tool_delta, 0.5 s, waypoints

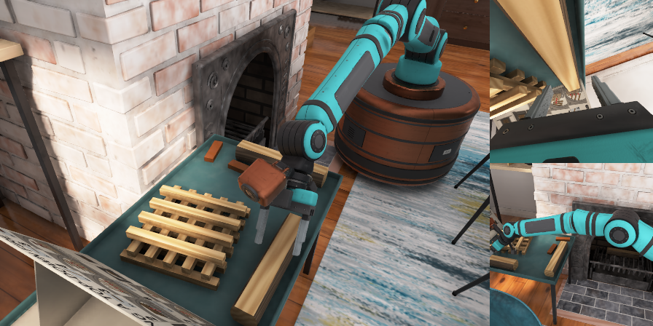R 87 563 470, -21 74 -64, 88 -15 -46, 74. Base. Camera 1100, 2 60 80, 100 -3 0

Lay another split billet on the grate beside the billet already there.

R539490546500499502500 B500500500
